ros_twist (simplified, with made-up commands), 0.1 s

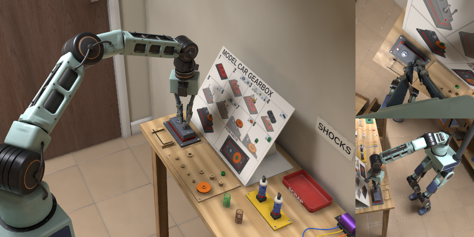R 663 103 77, 0 0 -100, 64 -77 0, 12. Base. Camera -190 -873 1104, 50 60 -62, 76 -65 -1

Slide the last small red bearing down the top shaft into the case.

twist: {linear: {x: -0.008, y: 0.008, z: -0.022}, angular: {x: 0.00, y: 0.00, z: 0.00}}
gripper: {position: 0.009}
cmd_vel: {linear: {x: 0.000, y: 0.000}, angular: {z: 0.00}}
